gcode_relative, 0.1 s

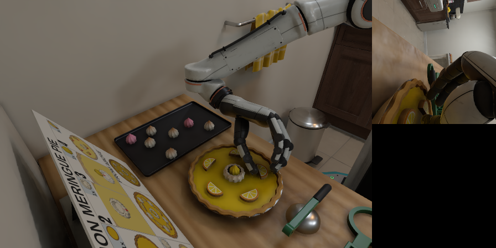R 573 -282 915, 50 54 -68, -58 79 20, 27, tips 19 42 176, 30 91 178, 6 90 177, -18 88 173, -39 91 155. Camera 991 -122 1370, -56 -57 -60, -68 73 -6

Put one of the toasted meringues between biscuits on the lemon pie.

G91 G1 X0.4 Y0.9 Z1.8 A0.0 B0.0 C0.0 S29.1
